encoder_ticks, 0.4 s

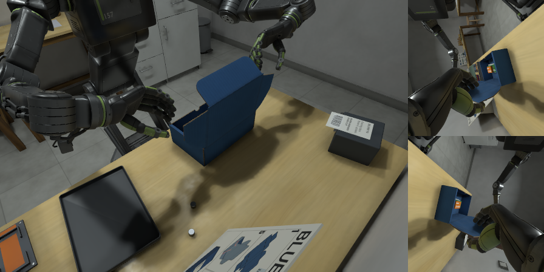R joints 59 37 -38 62 114 -86 -141, 594 -191 974, 58 59 -56, -71 70 0, 42, tips 15 18 125, 21 75 125, 4 75 125, -12 76 121, -28 78 109. L joints 60 31 -30 54 106 -95 -145, 603 196 970, 55 -61 -56, 75 66 1, 41, tips 15 -19 124, 21 -75 125, 4 -75 125, -12 -75 122, -27 -77 109. Torso joints 403. Base. Camera 965 -392 1327, -55 47 -70, 68 73 -5
2722,2470,1613,2750,3348,1064,446,42,15,18,125,21,75,125,4,75,125,-12,76,121,-28,78,109,2729,2403,1711,2658,3251,965,401,41,15,-19,124,21,-75,125,4,-75,125,-12,-75,122,-27,-77,109,403,0,0,2048

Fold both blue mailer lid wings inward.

2729,2425,1601,2706,3326,1081,427,42,15,18,125,21,76,125,5,76,125,-12,76,121,-27,78,109,2748,2357,1695,2596,3227,979,372,41,15,-18,124,21,-75,125,4,-75,125,-12,-75,122,-27,-78,109,403,0,0,2048
